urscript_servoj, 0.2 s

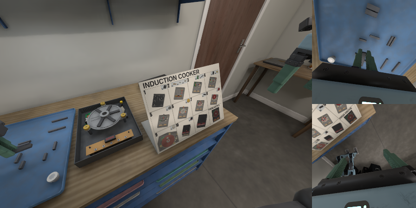R joints 24 128 17 103 130 -92 21, 402 -420 1155, 0 0 -100, 0 -100 0, 110. L joints 113 81 -78 108 -89 97 -40, 432 466 951, 0 0 -100, 92 40 0, 13. Torso joints 393. Base. Camera 203 -11 1305, 75 -10 -65, -13 -99 0
servoj([0.4275, 2.2345, 0.3041, 1.8017, 2.2639, -1.6036, 0.3689]) # right
rq_move(0) # right
servoj([1.9653, 1.4184, -1.3607, 1.8886, -1.5510, 1.6884, -0.6906]) # left
rq_move(225) # left
set_torso([0.393])
set_base([0.000, 0.000, 0.0000])

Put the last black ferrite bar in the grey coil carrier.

servoj([0.4288, 2.2339, 0.3042, 1.8013, 2.2645, -1.6043, 0.3687]) # right
servoj([1.9551, 1.2846, -1.3432, 1.8535, -1.5669, 1.6957, -0.6073]) # left
rq_move(255) # left
set_base([0.000, 0.000, 0.0001])
